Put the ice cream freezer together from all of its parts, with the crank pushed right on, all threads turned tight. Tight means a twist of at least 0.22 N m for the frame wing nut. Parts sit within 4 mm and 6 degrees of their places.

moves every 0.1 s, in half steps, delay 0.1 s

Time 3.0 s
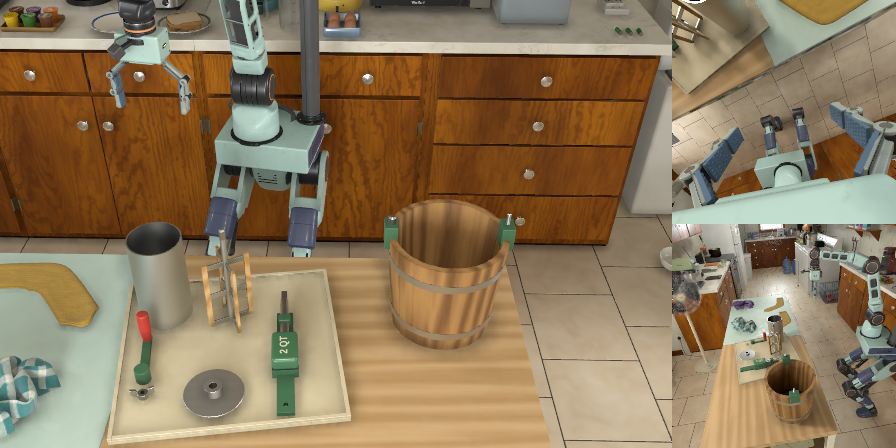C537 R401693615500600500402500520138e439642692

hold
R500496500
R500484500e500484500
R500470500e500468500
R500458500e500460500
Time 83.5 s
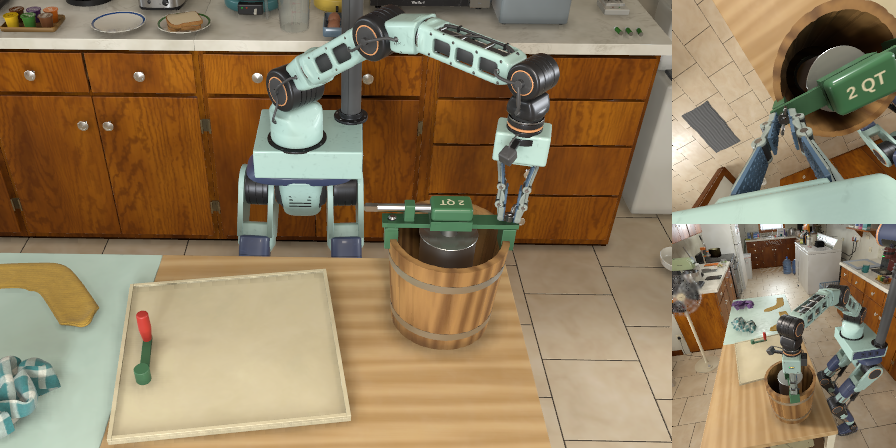C537 R586707540500600500407500536017e525645602

R500500500499604501500
R500500500499604501500
R500500500499606501500
R500500500500606500500
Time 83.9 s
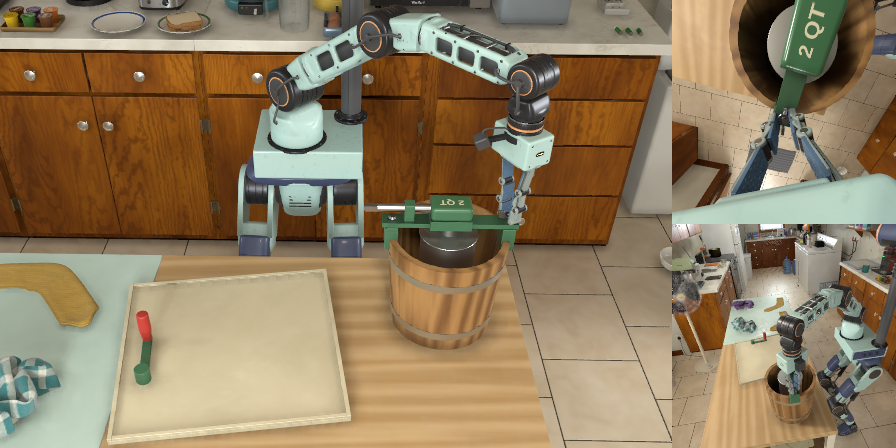C537 R586707540500600500460500592017e527645603

R500500500500606500500
R500500500501606501500e504504501
R500500500501600501538
R500500500500562500500
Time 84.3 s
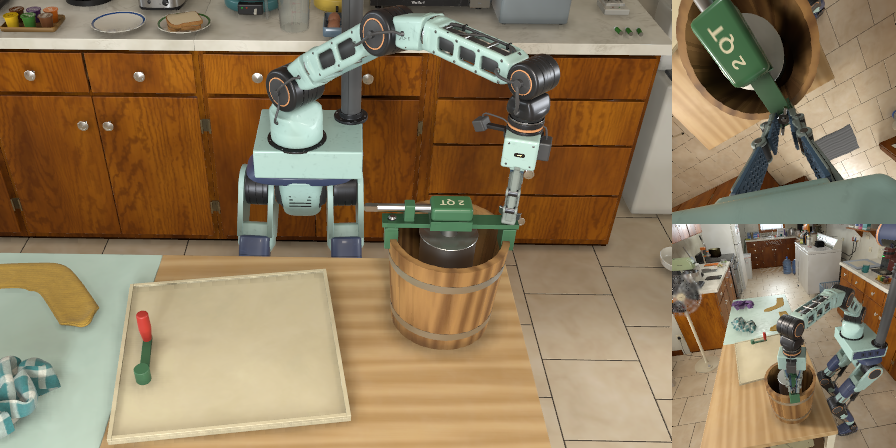C537 R586707539500600500538500592018e528645605

hold
hold
hold
hold
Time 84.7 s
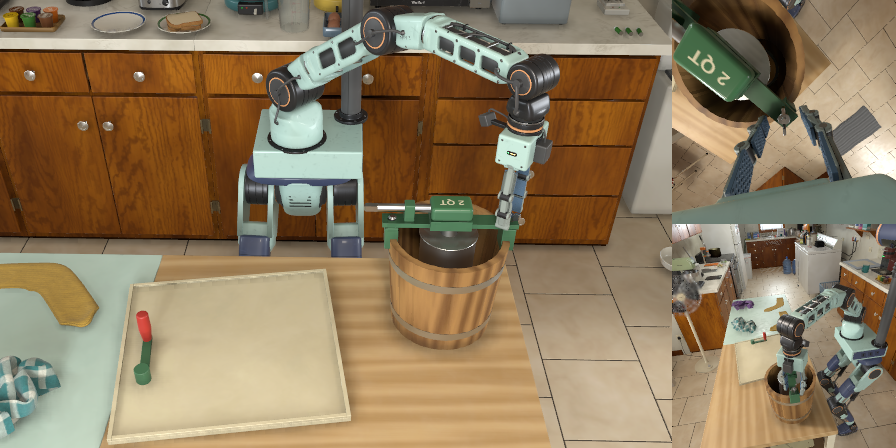C537 R586707539500600500554500584056e529645605

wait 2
R500500500500456500500
R500500500500410500500
R500498500500394500500
R499498499500392500500
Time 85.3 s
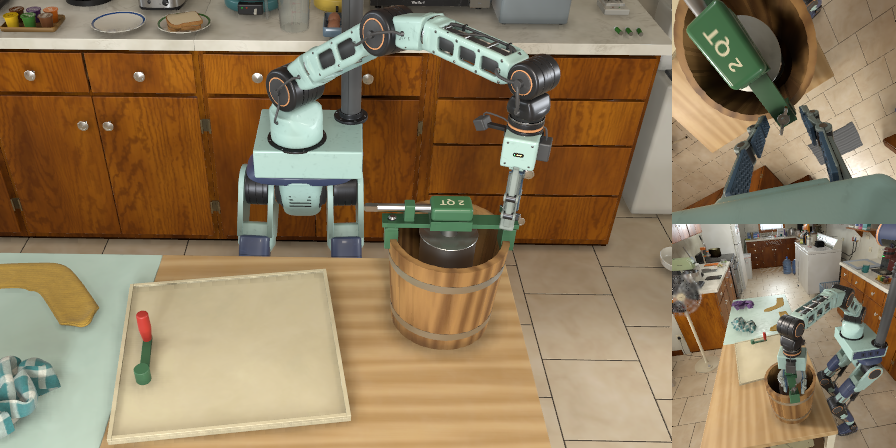C537 R586707540500600500524500597056e528645605

R499500501500392500500
R499502501500392500500
R500500500500392500500
R500500500500392500500
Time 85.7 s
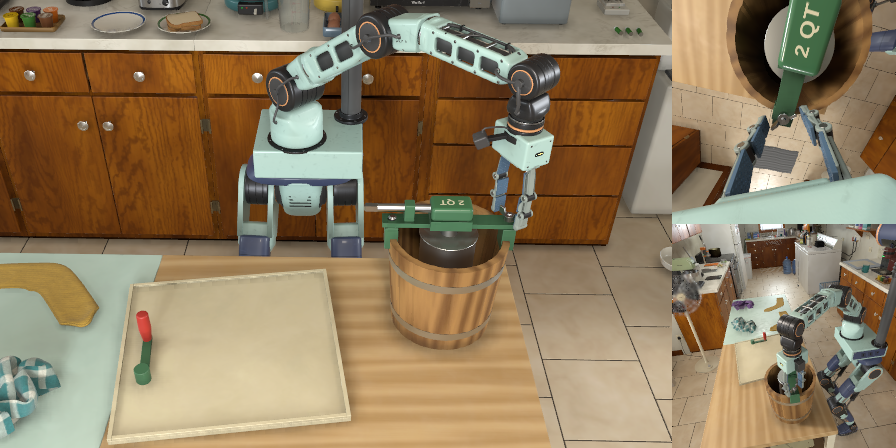C537 R586707540500600500445500584056e526645603

R500500500501392499500
R500500500501394499500
R499500499500394500500
R500500500500394500500
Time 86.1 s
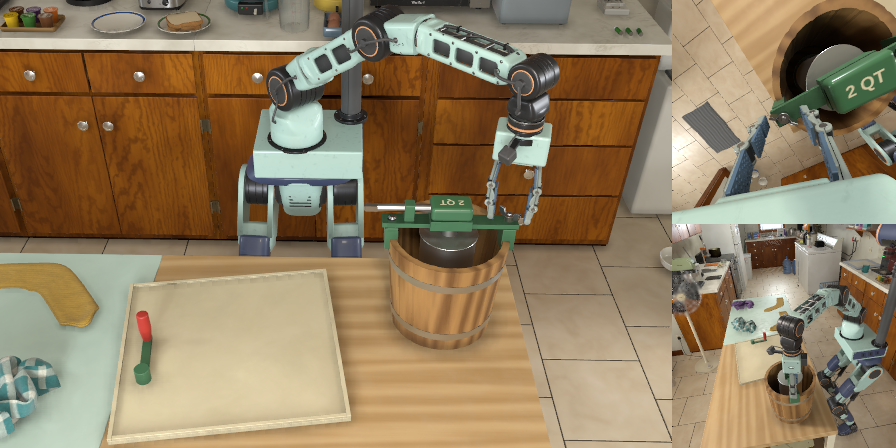C537 R586707540500600500401500517056e524645601

R500500500500392500500
R500500500500392500500
R500500500500394500500
R500500500501392499500
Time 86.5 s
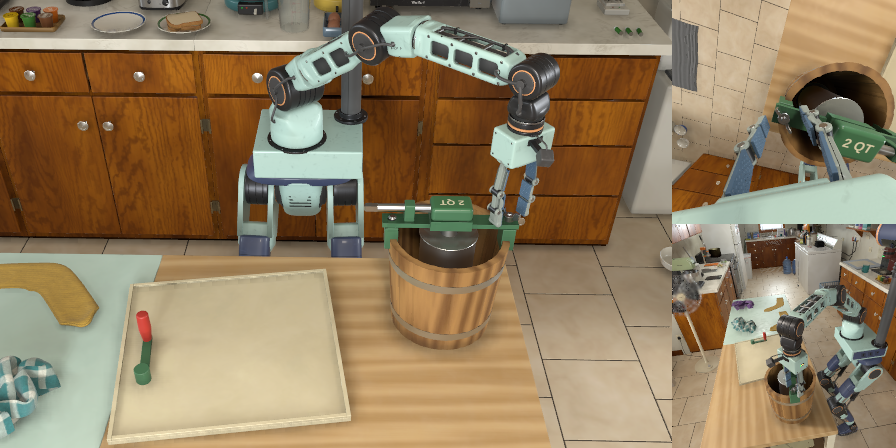C537 R586707540500600500420500440056e522645599

R500502500501394499500
R500500500500392500500
R500500503500392500500
R501500501499394499500
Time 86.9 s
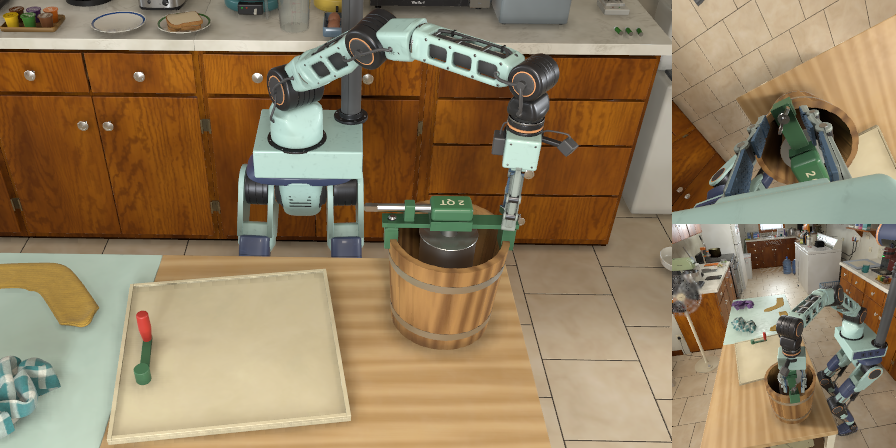C537 R586707539500600500489500401056e521646597

R500500500499394499500
R500498500500392500500
R500500500500392500500
R500502500501394499500
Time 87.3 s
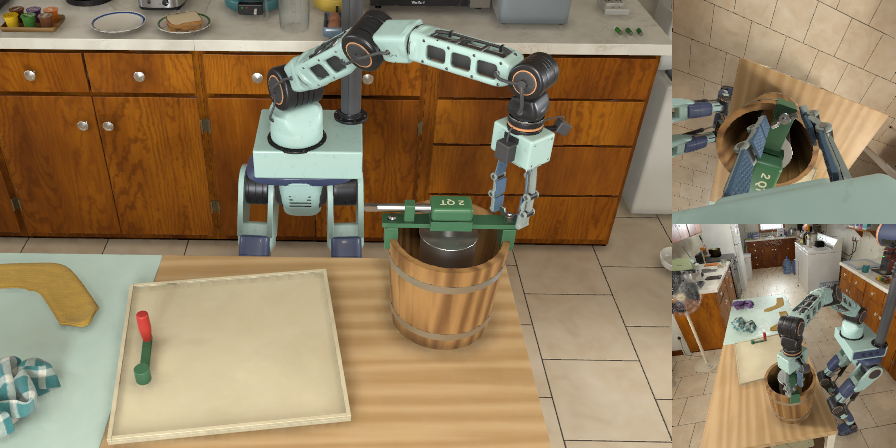C537 R586707540500600500565500424056e519647595

R500500500501394499500
R500500500500394500500
R500500500500394500500
R500500500499402499500
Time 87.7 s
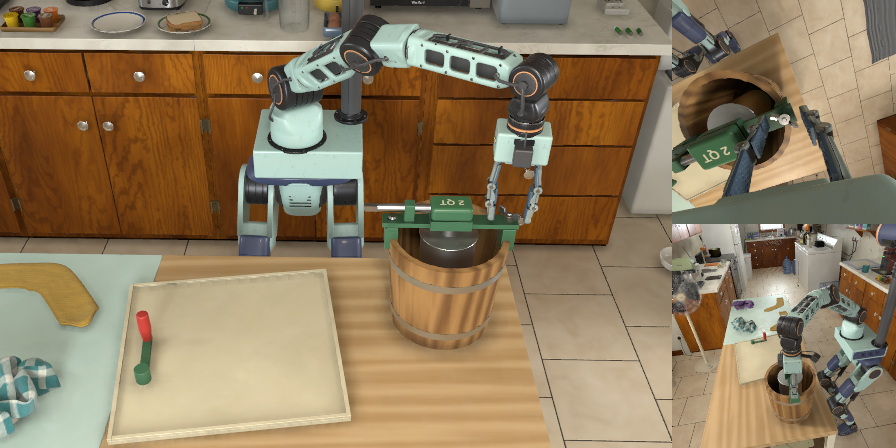C537 R586707540500600500600500495056e518648593

R500500500499438499500
R500500500500478500500
hold
R500500500500502500460
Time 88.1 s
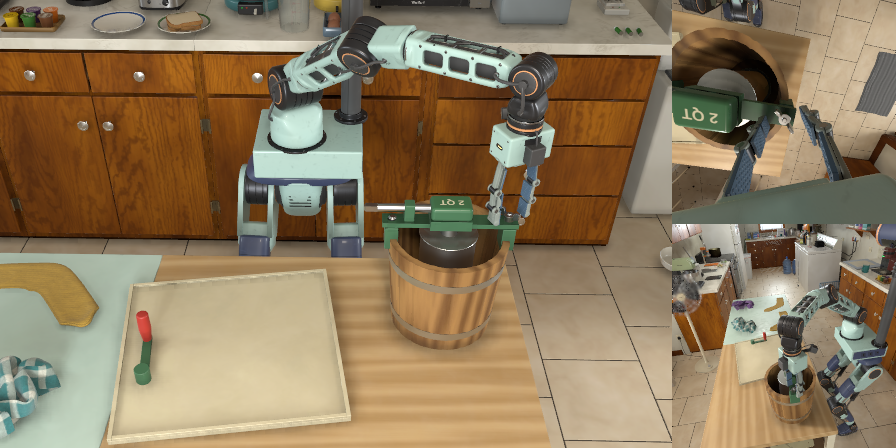C537 R586707540500600500591500542056e517648592

R500500500500502500460
R500500500500500500460
R500500500500500500460
R500500500500500500470
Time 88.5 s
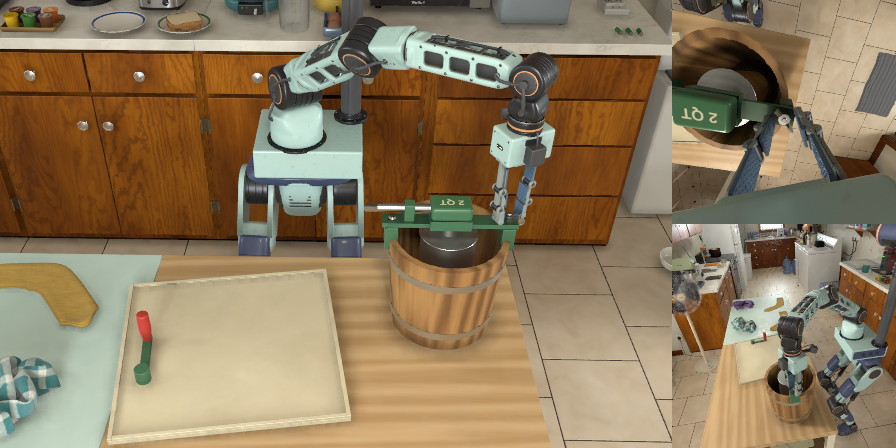C537 R586707540500600500591500541030e517649592

hold
hold
hold
R500500500500508500500
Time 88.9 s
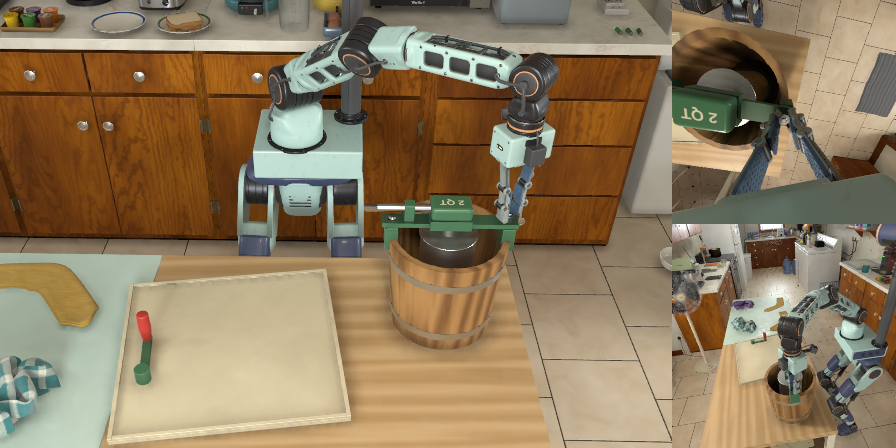C537 R586707540500600500591500541017e517649592

R500500500500546500500
R500500500500586500500e501500501
R500500500500602500500
R500500500500606500500
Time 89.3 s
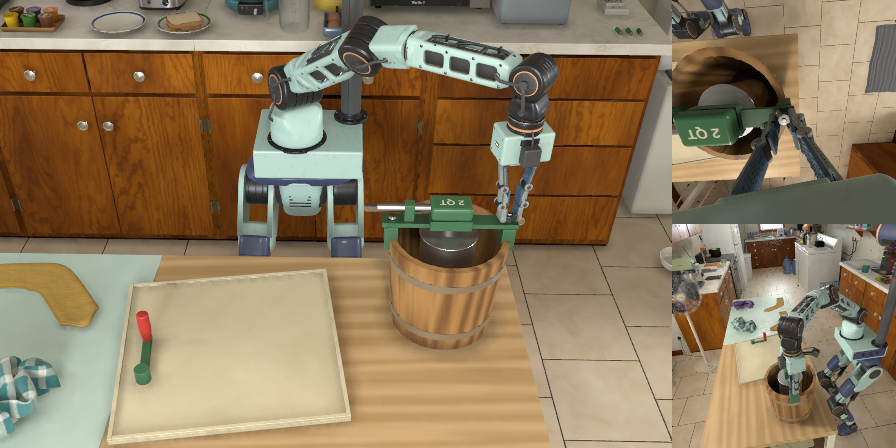C537 R586707540500600500600500509017e517648593

R500500500501606501500
R499500499501606501500
R497500500500608503500
R497500500500608503500
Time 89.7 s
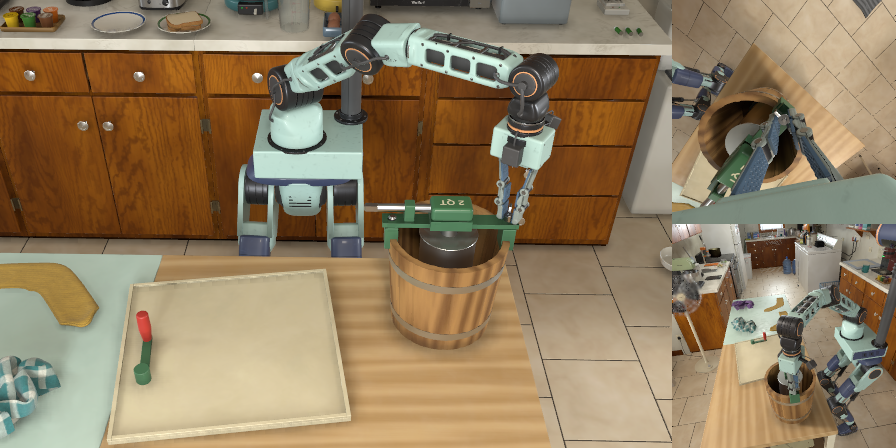C537 R586707540500600500576500435017e518648594

R497500500500608503500
R497500500500608503500
R497500500500608503500
R499500501501608501500
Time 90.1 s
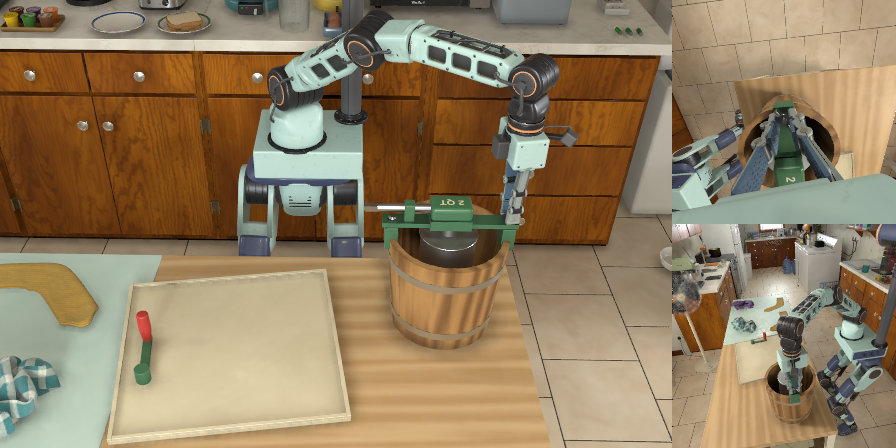C537 R586707539500600500505500400017e520647596

R497500503500608500500
R497500503500606503500
R497500503501606501500
R497500503501606501500
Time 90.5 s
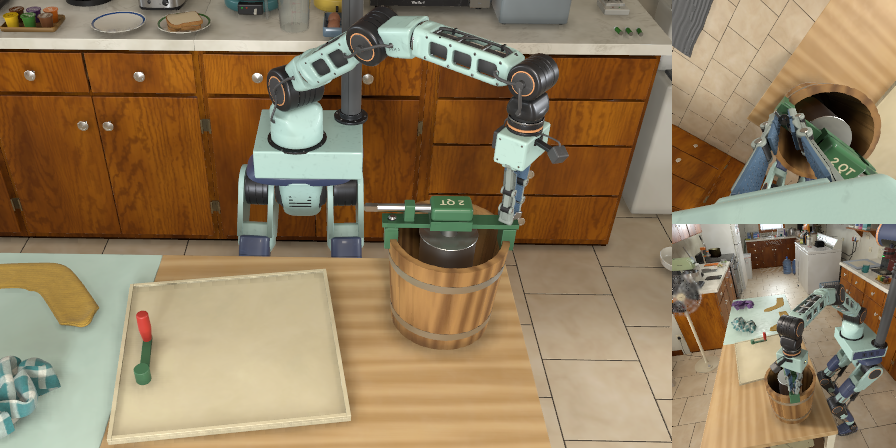C537 R586707539500600500430500428017e522645599

R497500503501608501500
R497500503501608501500
R500500503501606501500
R500500503501608501500
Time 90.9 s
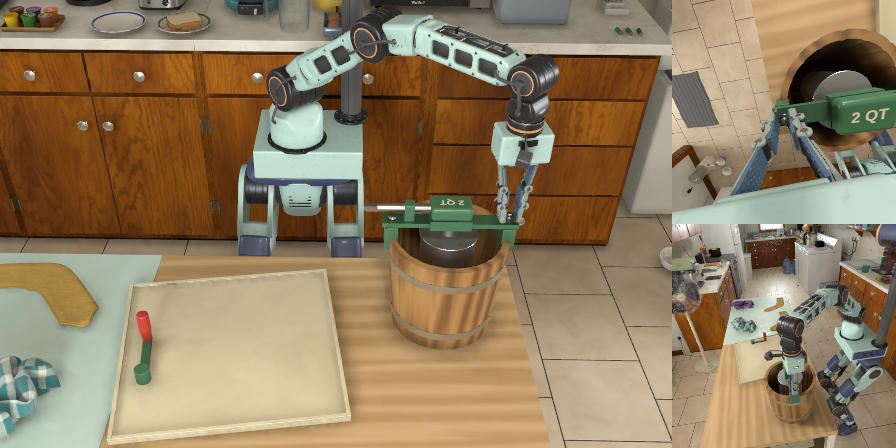C537 R586707539501600500400501501017e524645601

R500500503500606503500
R500500503500604503500
R500500503500592500500
R500500503500580500500
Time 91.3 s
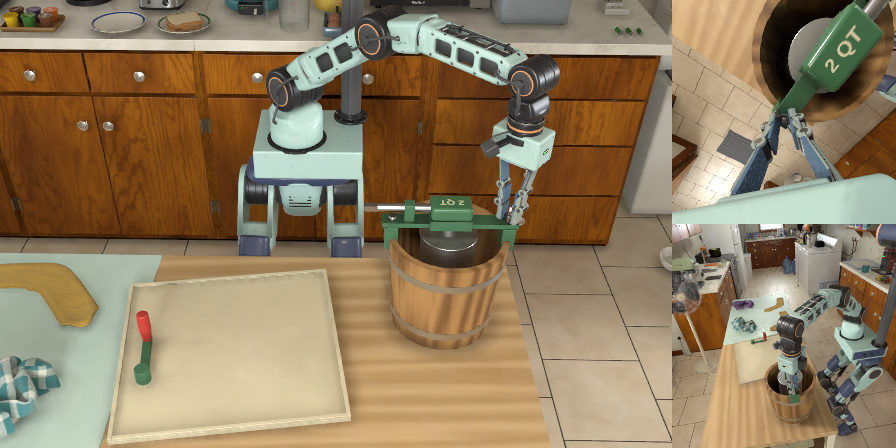C537 R586707539500600500431500573017e526645603

R500500503500564500500
R501500501501552501500
R500500500501538501500
R499500501500526500500
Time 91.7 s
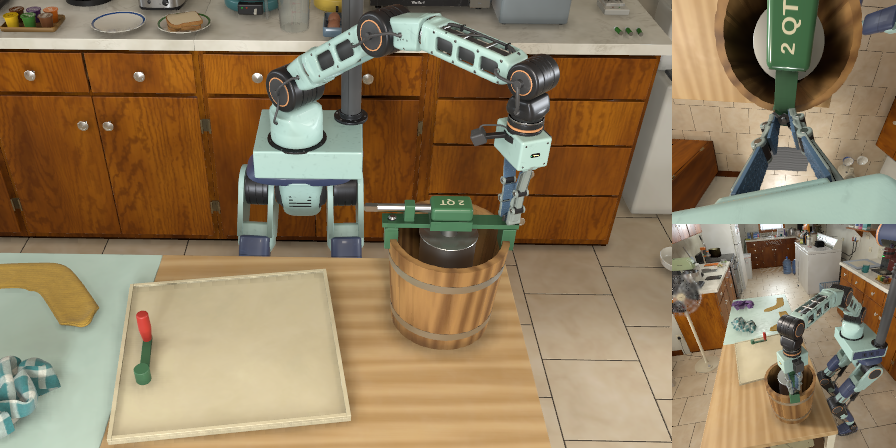C537 R586707540500600500473500596018e527645604

hold
R499500501500508500500
hold
hold
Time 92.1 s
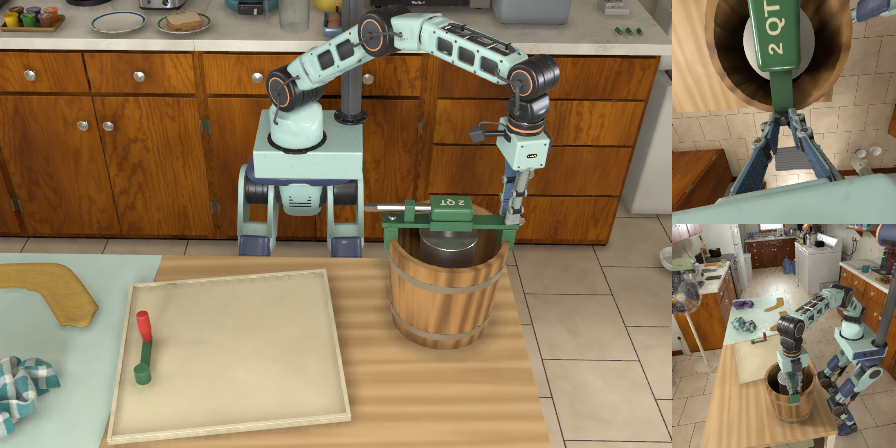C537 R586707540500600500483500599018e527645604

R499500501500504500521
hold
hold
hold
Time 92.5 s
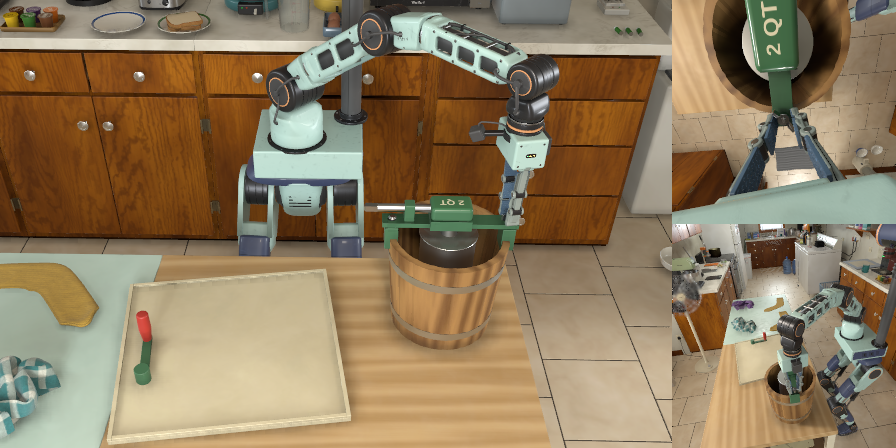C537 R586707540500600500485500599031e527644604

hold
hold
R499482499
R494452500
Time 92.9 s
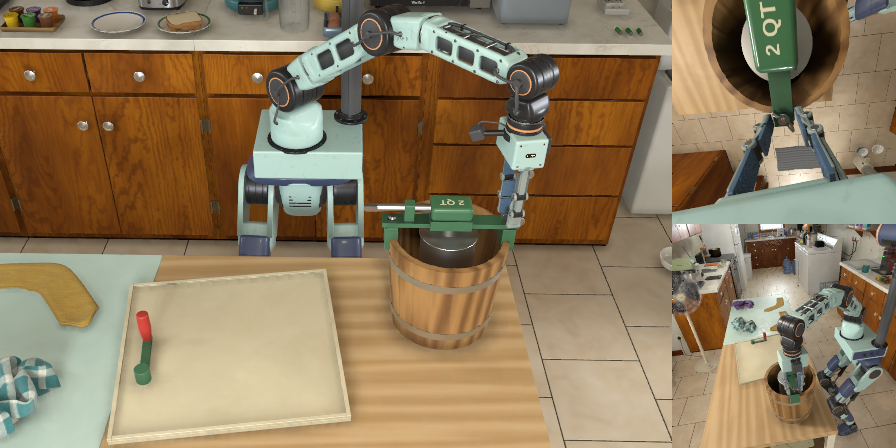C537 R586707540500600500485500599039e527644604

R473432497
R443430490501500501500
R417440480500500503500
R406462472500500503500
